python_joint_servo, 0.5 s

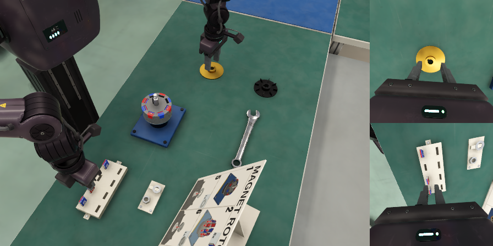R joints 122 55 -131 120 -69 9 -130, 411 -252 88, 0 1 -100, 99 17 0, 15. L joints 116 73 -130 114 -73 0 132, 398 351 46, 0 0 -100, 4 -100 0, 48. Torso joints 731. Base. Camera 812 -339 812, -35 45 -82, 80 61 -1
right.servo_j([2.134, 0.958, -2.289, 2.092, -1.198, 0.154, -2.265])
right.gripper.move(0.015)
left.servo_j([2.020, 1.268, -2.273, 1.998, -1.266, 0.004, 2.296])
left.gripper.move(0.048)
torso.move(0.731)
base.move(0.000, 0.000, 0.000)

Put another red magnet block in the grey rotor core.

right.servo_j([1.995, 1.060, -2.268, 2.036, -1.193, 0.033, -2.495])
left.servo_j([2.019, 1.266, -2.274, 1.998, -1.265, 0.003, 2.298])
